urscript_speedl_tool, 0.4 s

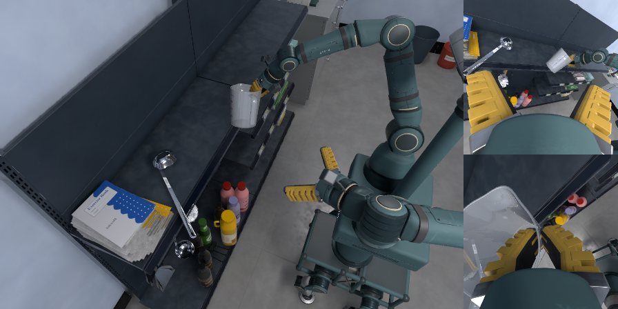R 80 797 934, -52 85 9, 76 41 51, 1. L 155 578 404, -58 28 76, 70 -30 65, 87. Camera 1974, -2 79 62, 100 2 0

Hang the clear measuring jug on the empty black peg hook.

speedl(in_tool([-0.183, 0.129, 0.051, -0.12, -0.29, 0.57]), a=5) # right
rq_move(255) # right
speedl(in_tool([0.000, 0.000, 0.000, 0.00, 0.00, 0.00]), a=5) # left
rq_move(1) # left
